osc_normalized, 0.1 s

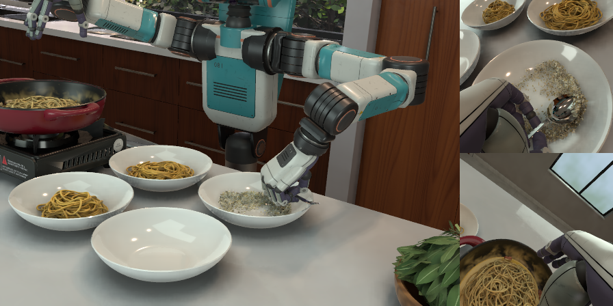R 559 -130 307, 0 0 -100, 99 -17 0, 93, tips 15 -10 122, 21 103 119, 4 105 123, -13 105 119, -28 101 98. L 472 418 42, -42 0 -91, -67 68 31, 0, tips 18 -32 105, 20 -49 107, 6 -31 89, -8 -32 100, -18 -32 71. Camera 1412 922 490, -78 -53 -32, -58 81 5

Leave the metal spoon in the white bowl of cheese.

[0.000, -0.001, 0.000, 0.000, 0.000, 0.000, -1.00, 0.000, 0.000, 0.000, 0.000, 0.000, 0.000, 0.000, 0.000, 0.000, 0.000, 0.000, 0.000, 0.000, 0.000, 0.000, 0.044, -0.046, 0.034, -0.044, 0.069, 0.007, 1.00, 0.000, 0.000, 0.000, 0.000, 0.000, 0.000, 0.000, 0.000, 0.000, 0.000, 0.000, 0.000, 0.000, 0.000, 0.000]
